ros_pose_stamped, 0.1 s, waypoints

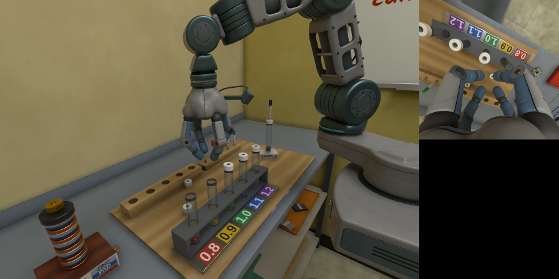R 443 203 204, -1 0 -100, 38 92 -1, 31, tips 0 -26 157, 24 0 156, 0 25 156, -24 0 156. Base. Camera 131 575 424, 59 -72 -36, -78 -62 -6
pose: {position: {x: 0.4431, y: 0.2030, z: 0.2043}, orientation: {x: -0.195, y: -0.981, z: 0.002, w: 0.003}}
gripper: {position: 0.0313}
thumb: {thumb_x: 0.0000, thumb_y: -0.0258, thumb_z: 0.1566}
index: {index_x: 0.0243, index_y: 0.0000, index_z: 0.1560}
middle: {middle_x: 0.0000, middle_y: 0.0246, middle_z: 0.1557}
ring: {ring_x: -0.0242, ring_y: 0.0000, ring_z: 0.1558}
base: {forward: 0.0000, left: 0.0000, turn_left: 0.000}

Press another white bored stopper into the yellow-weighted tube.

pose: {position: {x: 0.4666, y: 0.2216, z: 0.1743}, orientation: {x: -0.058, y: -0.998, z: 0.002, w: 0.000}}
gripper: {position: 0.0365}
thumb: {thumb_x: 0.0000, thumb_y: -0.0284, thumb_z: 0.1570}
index: {index_x: 0.0269, index_y: 0.0000, index_z: 0.1576}
middle: {middle_x: 0.0000, middle_y: 0.0280, middle_z: 0.1573}
ring: {ring_x: -0.0278, ring_y: 0.0000, ring_z: 0.1574}
base: {forward: -0.0001, left: 0.0000, turn_left: 0.000}
